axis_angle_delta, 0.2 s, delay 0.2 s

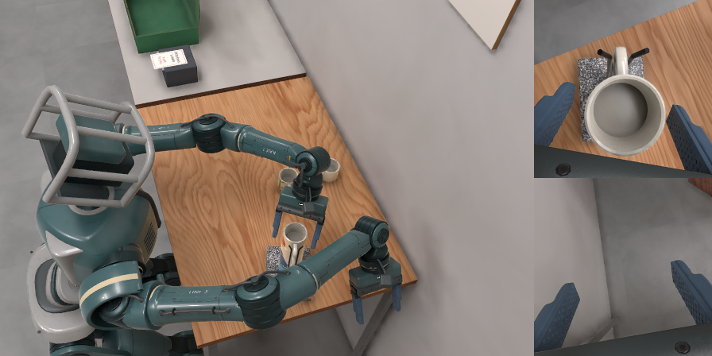R 594 -385 151, 1 -56 -83, -100 -3 1, 86. L 466 -161 189, -26 -36 -89, -81 59 0, 86. Base. Camera 125 -753 1317, 24 55 -80, 94 -32 6

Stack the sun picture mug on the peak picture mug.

left position: 1.5 2.4 1.8
